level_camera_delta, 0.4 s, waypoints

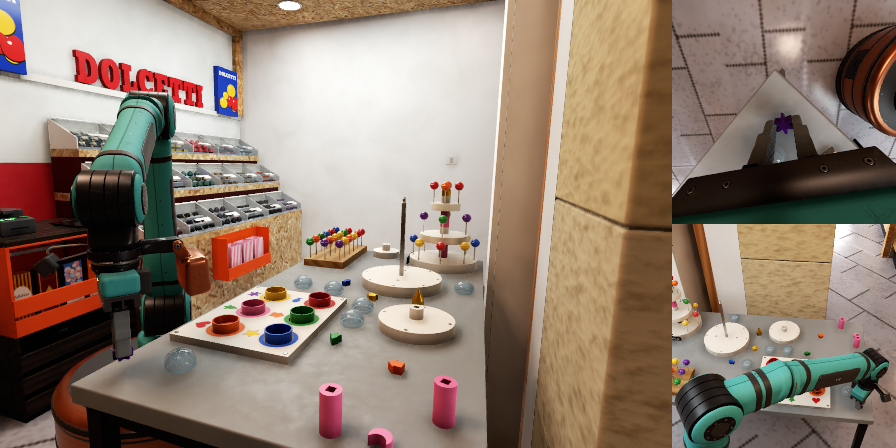R -326 277 564, 0 100 0, -58 0 82, 24. Camera 1101, 0 15 99, 100 -1 0

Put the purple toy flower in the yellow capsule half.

R583473636501469500498
